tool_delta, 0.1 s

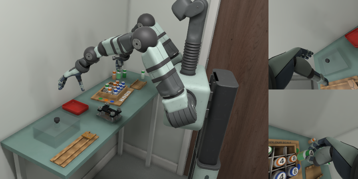R -50 670 1616, -1 100 2, -35 -2 93, 16, tips 13 24 104, 21 53 105, 6 54 105, -8 36 47. L -244 554 1080, 0 100 0, 99 0 -15, 81, tips 13 10 103, 18 -89 104, 3 -89 105, -11 -90 102. Base. Camera 825, 3 45 89, 100 -8 0

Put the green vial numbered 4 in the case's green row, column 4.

R543492501500500495485t502519494i498491497m499492497r500500500 L500500500 B500500500
